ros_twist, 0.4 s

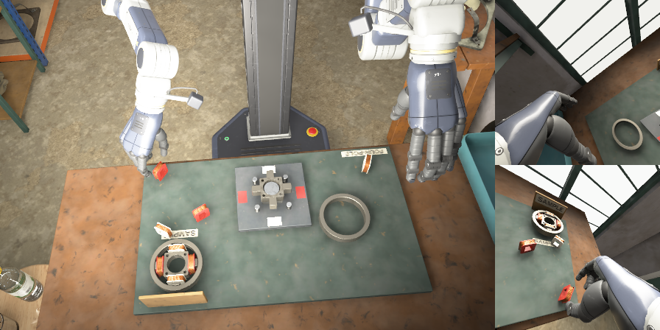R 423 -308 878, 0 1 -100, 84 -55 -1, 29, tips 15 16 124, 15 77 125, 6 43 75, -10 41 66, -22 39 60. L 575 153 1108, 0 0 -100, -100 0 0, 96, tips 15 12 123, 21 -106 124, 4 -106 125, -13 -107 122, -28 -104 102. Camera 923 -97 1644, -53 0 -85, 7 100 -4

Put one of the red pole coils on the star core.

right_twist: {linear: {x: -0.002, y: 0.002, z: -0.073}, angular: {x: -0.02, y: 0.01, z: -0.02}}
right_gripper: {position: 0.018}
right_thumb: {thumb_x: 0.000, thumb_y: 0.026, thumb_z: 0.000}
right_index: {index_x: 0.001, index_y: -0.023, index_z: 0.001}
right_middle: {middle_x: 0.000, middle_y: 0.000, middle_z: 0.000}
right_ring: {ring_x: 0.000, ring_y: 0.000, ring_z: 0.000}
right_little: {little_x: 0.000, little_y: 0.000, little_z: 0.000}
left_twist: {linear: {x: 0.000, y: 0.000, z: 0.000}, angular: {x: 0.00, y: 0.00, z: 0.00}}
left_gripper: {position: 0.096}
left_thumb: {thumb_x: 0.000, thumb_y: 0.000, thumb_z: 0.000}
left_index: {index_x: 0.000, index_y: 0.000, index_z: 0.000}
left_middle: {middle_x: 0.000, middle_y: 0.000, middle_z: 0.000}
left_ring: {ring_x: 0.000, ring_y: 0.000, ring_z: 0.000}
left_little: {little_x: 0.000, little_y: 0.000, little_z: 0.000}
